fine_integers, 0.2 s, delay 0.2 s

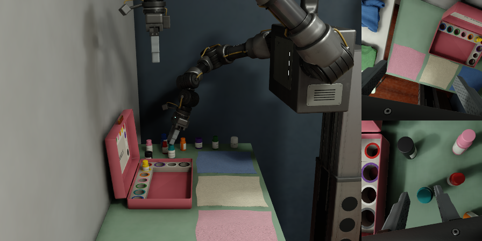R 538 -312 92, 42 7 -91, 16 -99 0, 41. L 587 236 557, 0 0 -100, 0 -100 0, 110. Camera 575 1427 723, -5 -95 -30, -100 6 -2
53832,-31235,9212,-30206,-2478,-6670,4139,58656,23581,55713,-31414,0,-6,11000

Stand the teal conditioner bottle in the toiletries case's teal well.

53698,-31573,6770,-30208,-2475,-6676,4139,58723,23647,55668,-31415,0,-3,11000
